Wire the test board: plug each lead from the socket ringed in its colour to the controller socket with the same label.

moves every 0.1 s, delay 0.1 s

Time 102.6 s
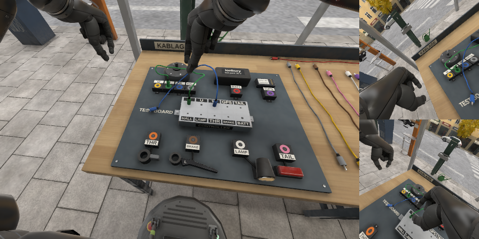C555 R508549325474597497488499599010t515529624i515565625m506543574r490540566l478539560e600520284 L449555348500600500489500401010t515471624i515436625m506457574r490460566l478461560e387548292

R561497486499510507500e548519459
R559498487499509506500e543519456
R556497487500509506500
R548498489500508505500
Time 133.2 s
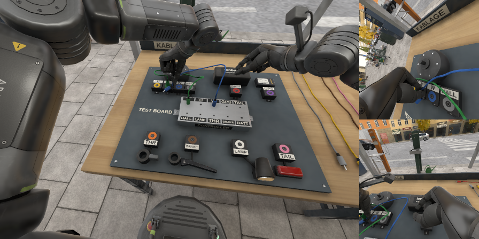C555 R549574353436574519529500596002t515534625i516559626m506544574r490540566l479539559e627550263 L493591362484596476564491424000t516460626i518449625m506456563r490459557l479460552e451523311

L502487497r500499499
L502486496501501499500l500499499
L502484495502502498500r500498499
L501484495504504496500e490487495
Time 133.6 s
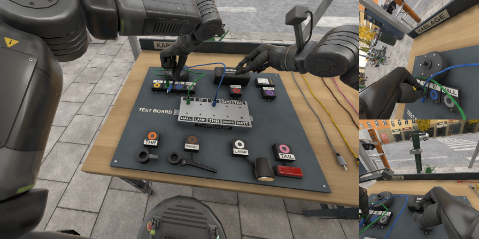C555 R549574353436574519529500596002t515534625i516559626m506544574r490540566l479539559e627550263 L494586361485596477563491423000t516460626i518449625m506455563r490458556l478459551e452521311

L500485495506508493500e481483493
L498486495507510490500e473484493
L498486495508512488500e467489494
L498486495509513487500
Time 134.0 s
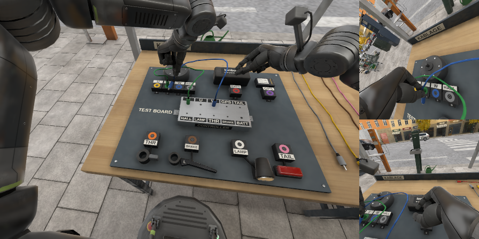C555 R549574353436574519529500596002t515534625i516559626m506544574r490540566l479539559e627550263 L495580360493599486553492416000t516460626i518449625m506455563r490457556l478458551e444514308

L497487495508513486500
L497487495507513486500
L497488496507513486500
L498487496507513485500
